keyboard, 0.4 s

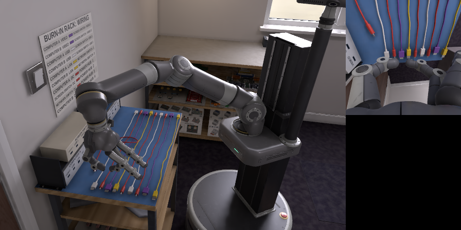R -208 678 725, 10 99 -4, 97 -11 -23, 15, tips 0 -23 158, 30 125 157, 0 16 160, -30 125 156. Base. Camera 756, 1 52 85, 100 -3 0

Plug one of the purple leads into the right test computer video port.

> f26 s9 i1 q3 x7 thumb 0 2 0 middle 0 -1 0 ring 0 -1 2
